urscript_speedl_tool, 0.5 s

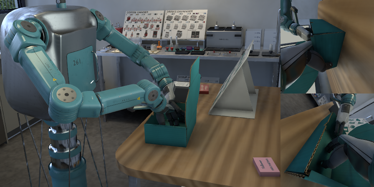R 92 520 1116, 23 97 -10, 47 -3 88, 42, tips 15 17 124, 21 75 125, 4 74 125. L 163 501 1252, 71 67 -23, 31 1 95, 15, tips 15 -36 122, 21 -67 125, 4 -65 124. Base. Camera 539, -1 31 95, 100 5 0

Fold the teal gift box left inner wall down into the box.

speedl(in_tool([0.000, 0.000, 0.000, 0.00, 0.00, 0.00]), a=5) # right
rq_move(149) # right
set_thumb([0.000, 0.005, 0.002]) # right
set_index([0.000, 0.000, 0.000]) # right
set_middle([0.000, 0.000, 0.000]) # right
speedl(in_tool([0.000, 0.000, 0.000, 0.00, 0.00, 0.00]), a=5) # left
rq_move(255) # left
set_thumb([0.001, -0.012, -0.006]) # left
set_index([-0.001, 0.011, -0.005]) # left
set_middle([0.002, 0.005, -0.002]) # left
set_base([0.000, 0.000, 0.000])
